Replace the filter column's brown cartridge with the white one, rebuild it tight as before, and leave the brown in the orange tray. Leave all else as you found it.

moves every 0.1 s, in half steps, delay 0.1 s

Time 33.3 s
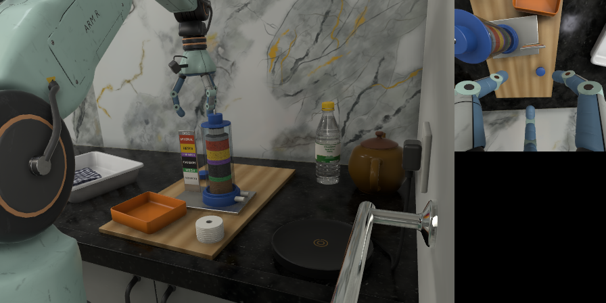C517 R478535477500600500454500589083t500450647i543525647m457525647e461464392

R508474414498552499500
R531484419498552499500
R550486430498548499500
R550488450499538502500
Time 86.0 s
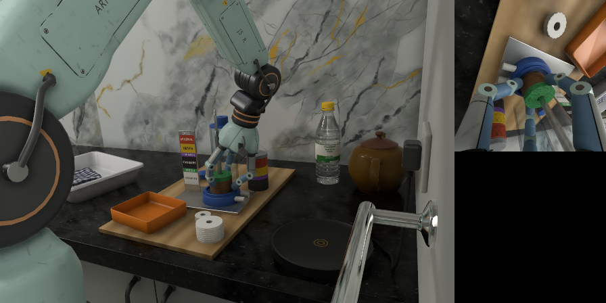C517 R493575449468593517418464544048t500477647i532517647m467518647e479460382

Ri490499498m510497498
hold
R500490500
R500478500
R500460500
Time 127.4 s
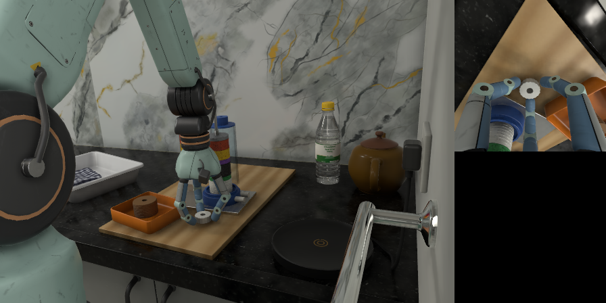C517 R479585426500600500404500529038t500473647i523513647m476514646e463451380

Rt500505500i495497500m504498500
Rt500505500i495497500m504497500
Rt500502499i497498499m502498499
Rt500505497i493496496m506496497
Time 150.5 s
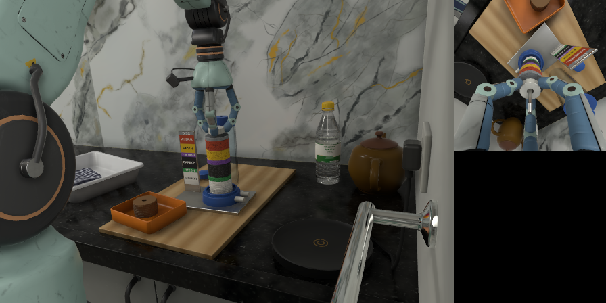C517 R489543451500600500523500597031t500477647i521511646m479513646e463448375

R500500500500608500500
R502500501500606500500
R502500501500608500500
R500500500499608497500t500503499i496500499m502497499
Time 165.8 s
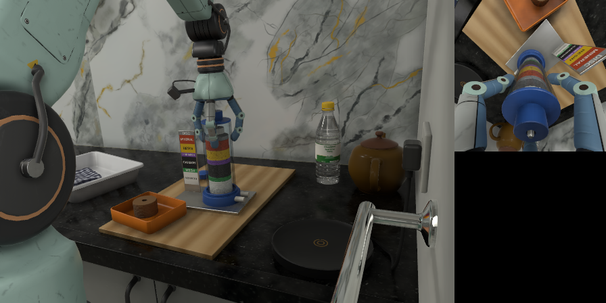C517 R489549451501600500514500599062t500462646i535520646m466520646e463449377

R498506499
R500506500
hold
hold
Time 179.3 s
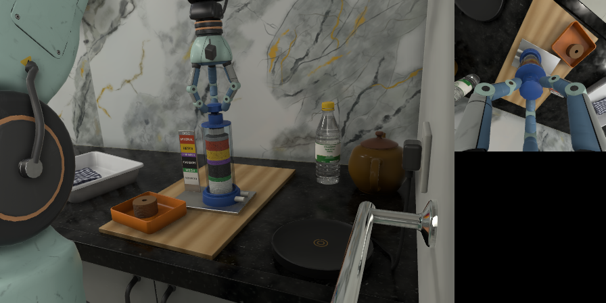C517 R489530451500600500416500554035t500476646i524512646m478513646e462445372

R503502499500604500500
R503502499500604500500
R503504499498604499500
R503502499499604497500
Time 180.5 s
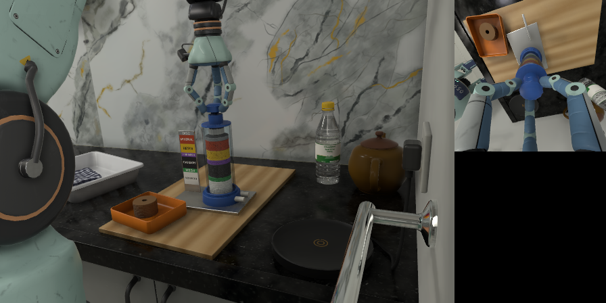C517 R489531450500600500598500522035t500476646i524512646m477512646e462445372

R501502498501604498500
R501502498499604497500
R500502500498606499500
R500502500498604499500
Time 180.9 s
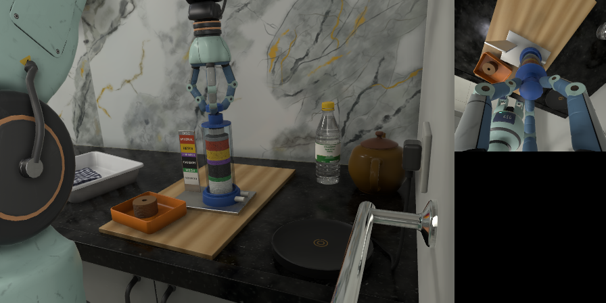C517 R488531451500600500584500446035t500476646i524512646m477512646e462445372

R501502498498604499500
R500502500499604497500
R500502500499604497500
R500502500500598500500
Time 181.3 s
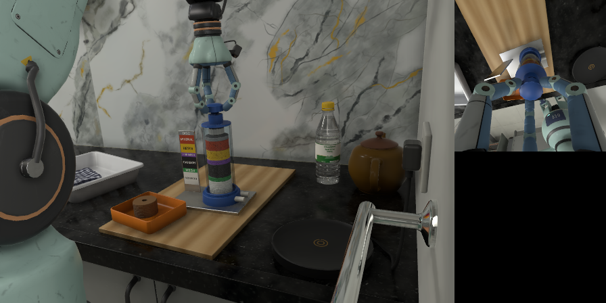C517 R489531451500600500521500402035t500476646i524513646m477512646e462445372

R501502498500560500500
hold
Rt500502500i494500499m504500500
R498502499500500500500
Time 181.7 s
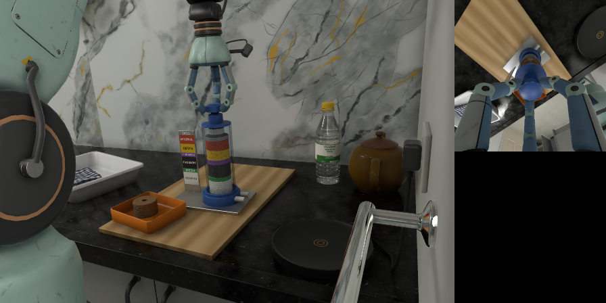C517 R489531451500600500484500401035t500476646i523513646m477513646e462445372

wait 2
R500502500498496499500i496500499m502499499
R500502500500490500500t500501500i499500500m501500500
R498502499499480502500t500499500i501500500m499500500
R499502497499468502500t500496500i503501500m497502500
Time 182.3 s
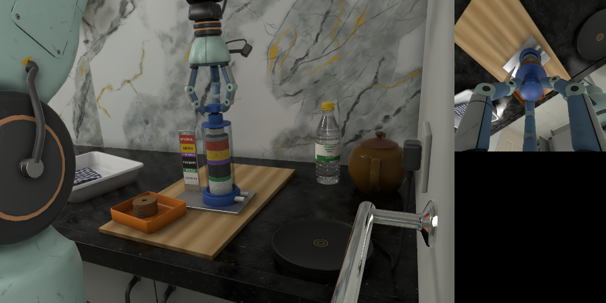C517 R489531451500600500489500401036t500476646i523514646m477513647e462445372

R500502500500436500500t500496500i504502500m496502500
R500500500500406500500m497502500
R500500500499394502500t500497500i501501500
R500500500501394503500
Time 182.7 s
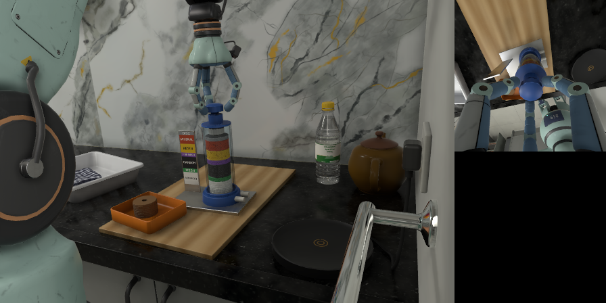C517 R489531451500600500542499409044t500471647i527515646m473515647e462445372

R500500500501392503500t500498500
R501500498500390500500
R500500500500390500500
R500498500501390503500i500500501
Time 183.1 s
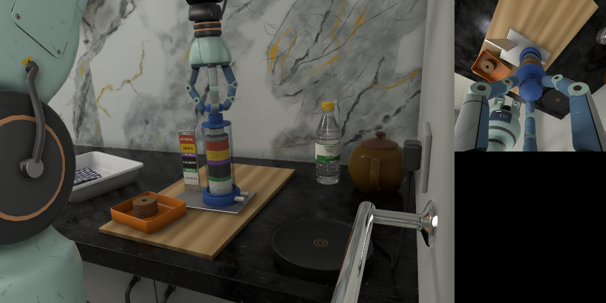C517 R489531451501600500595499469045t500469647i527515646m473515647e462445372

R502498501501392503500
R502500501499390502500
R500500500500392500500
R500500500500392500500
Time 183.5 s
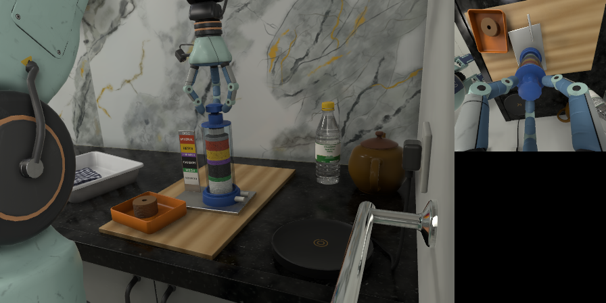C517 R489531451500600500581500558046t500469647i527515647m473515647e462445372

R501500498499392502500
R500500500499390502500
R500500500501390503500
R500500500501390503500
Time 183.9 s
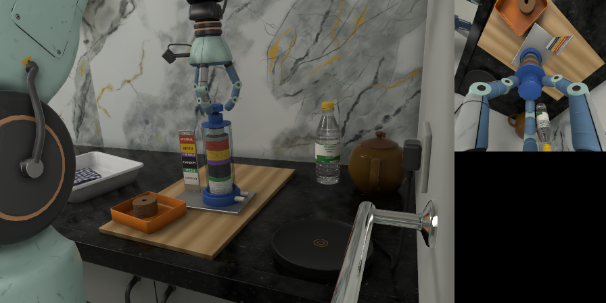C517 R489531451500600500522500597046t500469647i527515647m473515647e462445372

R500500500499392502500
R500500500500390500500
R500500500500390500500
R500500500499392502500
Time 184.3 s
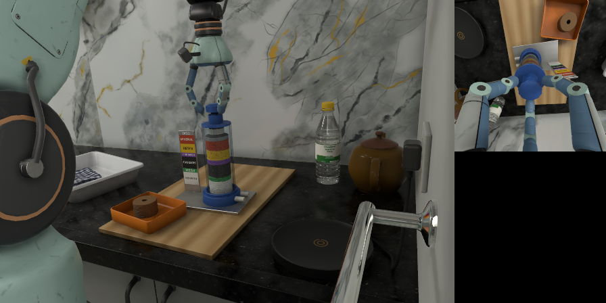C517 R489531451500600500444500583046t500469647i527515647m473515647e462445372

R500500500499390502500
R500500500502392501500
R500500500502392501500
R501500498499392502500
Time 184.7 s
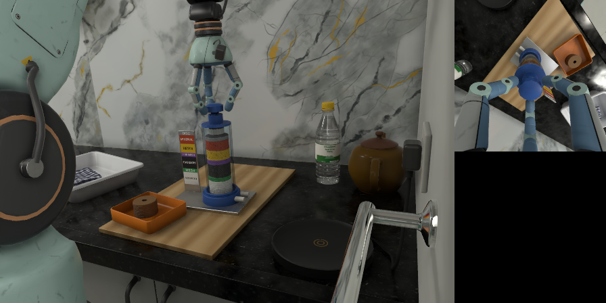C517 R489531451500600500401500514046t500469647i527515647m473515647e462445372

R500500500499392502500
R500500500502392501500
R500500500502390501500
R500500500500398500500
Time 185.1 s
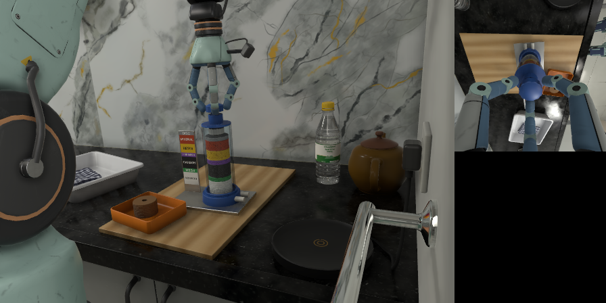C517 R489531451500600500422500437046t500469647i527515647m473515647e462445372

R500500500500436500500
hold
hold
R500500500500500500500
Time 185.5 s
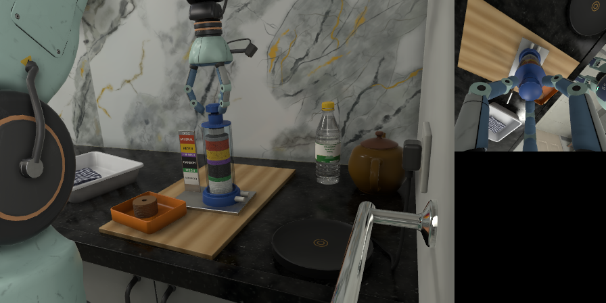C517 R489531451500600500452500412046t500469647i527515647m473515647e462445372

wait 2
Rt500505500i495497500m504498500
hold
Rt500505500i495497500m504498500
Rt500505500i495497500m504498500
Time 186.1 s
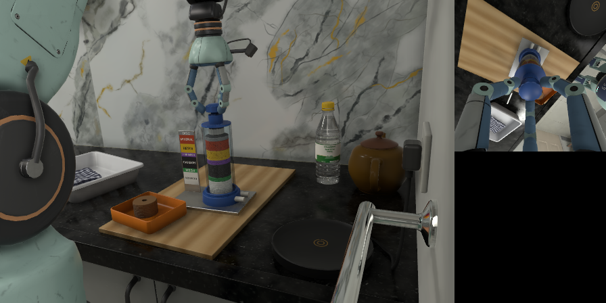C517 R489531451500600500452500412038t500473647i523513647m476513647e462445372

Rt500505500i497499500m505498500
Rt500502499i496498498m503498499
R500500500t500503498i494497497m505497498
hold
R500500500500524500500
R500500500500566500500i495497498
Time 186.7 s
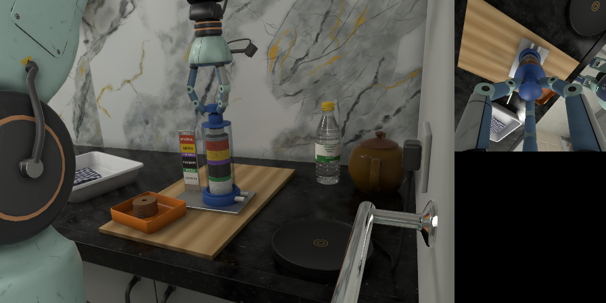C517 R489531451500600500450500413035t500475646i522512647m478513647e462445372

R500500500498594499500
R502500501498604499500
R502500501501604498500
R500500500501604498500
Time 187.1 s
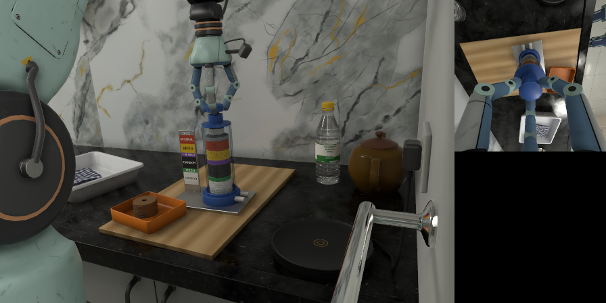C517 R489531451500600500406500466035t500475646i522512647m478513647e462445372

R500500500499604497500
R502500501498604499500
R502500501500604500500
R503500499501604498500i493499498m503496498
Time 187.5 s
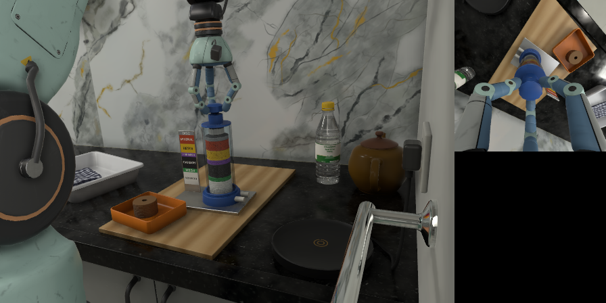C517 R489531451500600500409500543035t500475646i523512647m479514647e462445372

R501500498499604497500
R500500500498604499500
R502500501500604500500
R503500499501606498500
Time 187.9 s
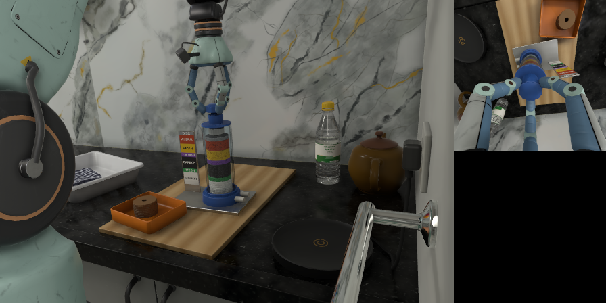C517 R489531451500600499467501594035t500475646i522512647m478513646e462445372

R503498499501604498500
R503500499499604497500
R503500499498604499500
R501500498500604500500
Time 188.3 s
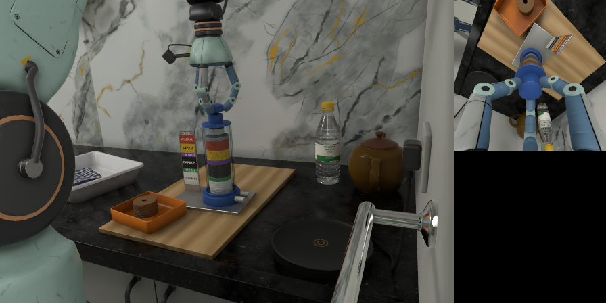C517 R489531451500600500544500590035t500475646i522512647m478513646e462445372

R501500498501604498500
R501500498499604497500
R501500498499604497500
R501500498501604498500m502496499
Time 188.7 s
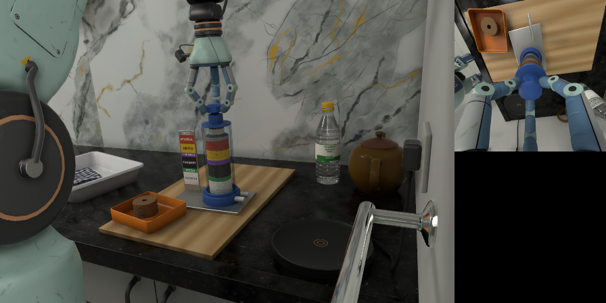C517 R489531451500600500598500522035t500475646i522512647m478512646e462445372

R501500498500604500500
R501500498500602500500
R501500498498604499500
R500500500498606499500
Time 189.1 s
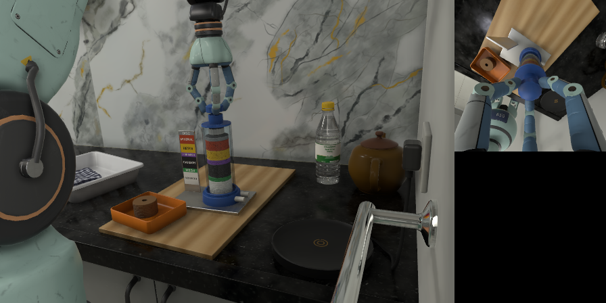C517 R489531451500600500589500455035t500474646i522512647m477512646e462445372

R500500500499606497500
R498500499499604497500
R498500499501604498500i495498498m504498498
R500500500501604498500
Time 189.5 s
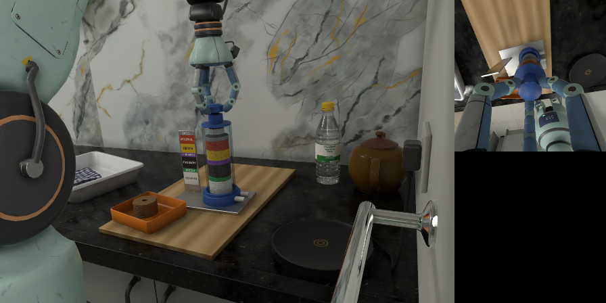C517 R489531451500600500530500405035t500474646i521512647m477512646e462445372

R500500500500580500500
R500500500500540500500
hold
hold
